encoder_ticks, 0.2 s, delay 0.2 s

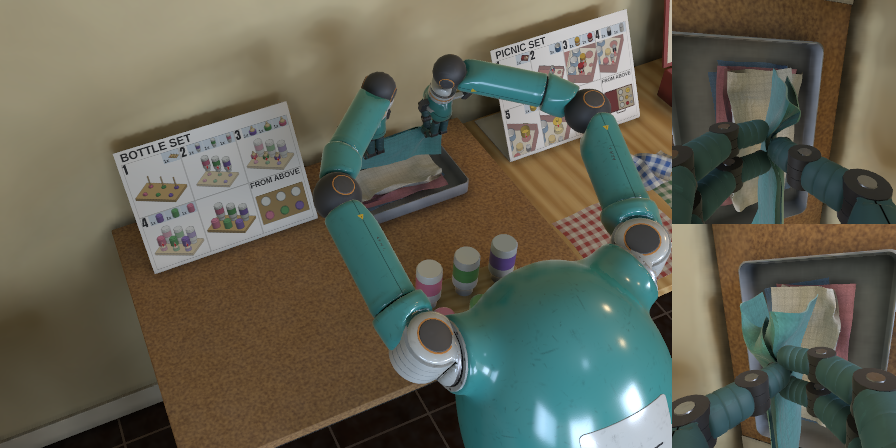R joints 128 51 -79 73 -93 85 53, 678 -124 189, 37 -2 -93, -93 4 -37, 0, tips 0 -5 141, 12 4 144, -12 3 145. L joints 135 37 -89 57 -84 79 46, 695 37 191, 36 -2 -93, 93 -5 36, 0, tips 0 -2 142, 12 -18 145, -12 -15 145. Torso joints 372. Base. Camera -557 645 1405, 63 -26 -73, -44 -90 -6
3504,2629,1152,2877,989,3018,2650,0,0,-5,141,12,4,144,-12,3,145,3585,2471,1034,2700,1097,2947,2576,0,0,-2,142,12,-18,145,-12,-15,145,372,0,0,2048

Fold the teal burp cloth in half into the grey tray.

3492,2572,1145,2747,953,2968,2585,0,0,17,127,12,-14,134,-12,-17,133,3563,2386,1036,2516,1075,2905,2473,0,0,-26,124,12,6,135,-12,6,135,372,0,0,2048
